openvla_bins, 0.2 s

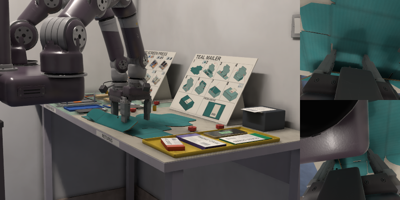R -55 69 1600, -4 99 17, 81 -7 58, 93. L -120 77 1695, 0 99 16, 58 13 -81, 75. Base. Camera 352, 1 -99 -15

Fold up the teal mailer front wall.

129 129 129 128 128 128 244 128 128 128 128 128 128 203 128 128 128
